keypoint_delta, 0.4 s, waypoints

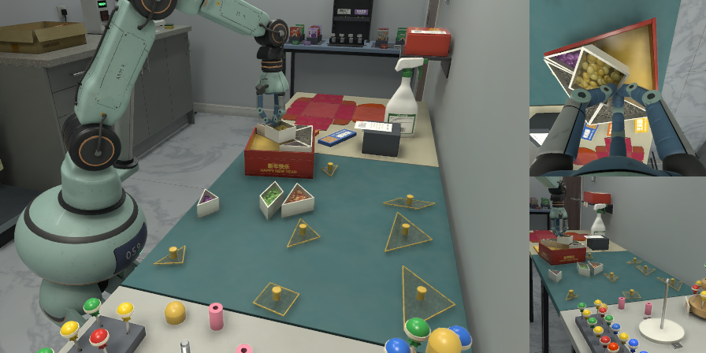R 25 392 1168, 3 100 -5, -62 6 79, 0, tips 0 -9 147, 6 4 146, -6 4 146. Base. Camera 537, 0 44 90, 100 0 0

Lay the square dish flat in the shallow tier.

R498508504503498493503500493t500513493i486491490m514490490 B500500500
